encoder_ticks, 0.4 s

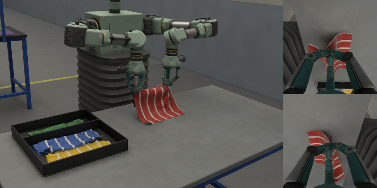R joints 98 34 -99 123 -118 99 87, 404 -122 136, 1 0 -100, -87 49 -1, 0, tips 0 -4 146, 6 9 146, -8 1 140. L joints 96 30 -96 121 -120 102 90, 400 98 134, -1 1 -100, 86 51 0, 2, tips 0 4 146, 3 -9 146, -13 -5 144. Torso joints 395. Base. Camera 1596 -993 655, -75 57 -34, 59 80 4
3163,2434,919,3443,705,3179,3038,0,0,-4,146,6,9,146,-8,1,140,3135,2390,953,3429,688,3214,3072,2,0,4,146,3,-9,146,-13,-5,144,395,0,0,2048

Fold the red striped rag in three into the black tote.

3226,2428,952,3422,766,3226,3000,23,0,19,129,-23,-13,120,11,-6,127,3199,2394,986,3410,751,3257,3021,24,0,-20,129,-23,13,120,13,8,125,395,0,0,2048
